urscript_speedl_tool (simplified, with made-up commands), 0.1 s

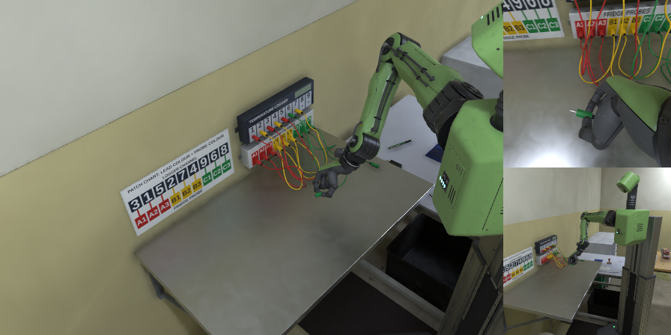R 140 956 960, -33 81 -49, -43 33 84, 2, tips 18 35 106, 19 57 107, 7 45 62, -10 43 55. Base. Camera 1030, -5 65 76, 100 8 0

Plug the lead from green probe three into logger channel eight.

speedl(in_tool([0.000, 0.000, 0.000, 0.00, 0.00, 0.00]), a=5)
rq_move(255)
set_thumb([0.000, 0.000, 0.000])
set_index([0.000, 0.000, 0.000])
set_middle([0.000, 0.000, 0.000])
set_ring([0.000, 0.000, 0.000])
set_base([0.000, 0.000, -0.30])
